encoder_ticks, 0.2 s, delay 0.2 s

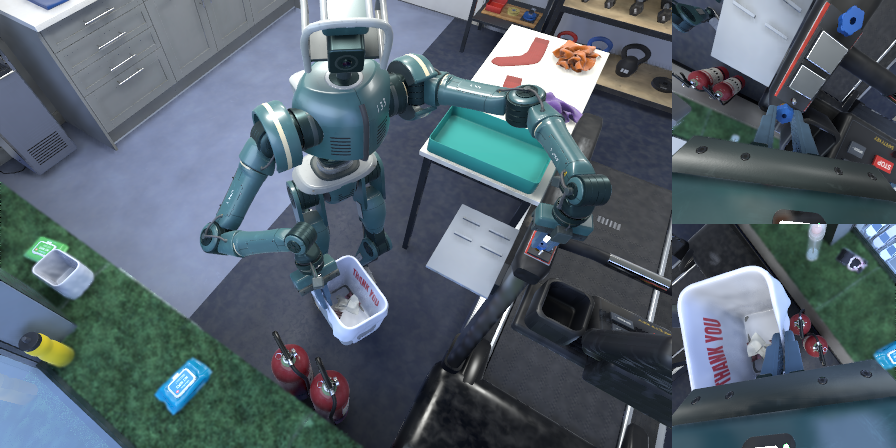R joints 21 48 -16 130 -136 99 35, 437 -271 1024, 47 4 -88, 8 -100 0, 5. L joints 107 26 -100 52 -76 97 161, 601 238 1163, -1 0 -100, 70 72 -1, 22. Torso joints 476. Base. Camera 807 -414 1990, -50 24 -83, 46 89 -2
2287,2589,1865,3524,506,3173,2444,5,3264,2346,905,2642,1184,3157,3884,22,476,0,0,2048

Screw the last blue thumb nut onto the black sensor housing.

2286,2590,1868,3524,508,3171,2444,4,3251,2316,900,2564,1173,3154,3864,0,476,0,0,2048
